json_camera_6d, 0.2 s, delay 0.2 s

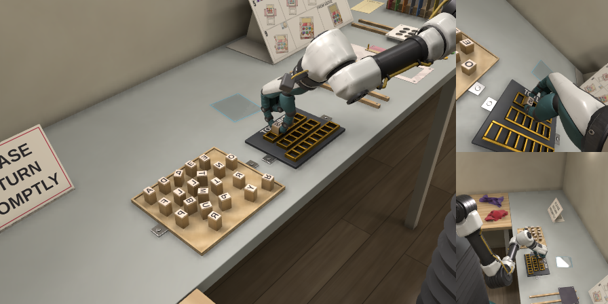R 109 -60 1015, 3 80 60, -72 -40 57, 8, tips 16 31 124, 15 62 125, 7 45 63, -10 43 56, -22 42 51. Base. Camera 604, -3 -80 -60
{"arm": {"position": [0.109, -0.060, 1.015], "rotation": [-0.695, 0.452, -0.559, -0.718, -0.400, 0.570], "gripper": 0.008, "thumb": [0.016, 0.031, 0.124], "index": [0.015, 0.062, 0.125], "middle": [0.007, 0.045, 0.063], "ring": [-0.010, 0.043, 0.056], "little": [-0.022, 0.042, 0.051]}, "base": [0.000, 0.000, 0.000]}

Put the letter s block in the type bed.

{"arm": {"position": [0.109, -0.064, 1.012], "rotation": [-0.696, 0.452, -0.558, -0.718, -0.399, 0.571], "gripper": 0.013, "thumb": [0.016, 0.028, 0.124], "index": [0.015, 0.065, 0.125], "middle": [0.007, 0.044, 0.064], "ring": [-0.010, 0.043, 0.056], "little": [-0.021, 0.041, 0.052]}, "base": [0.000, 0.000, 0.001]}
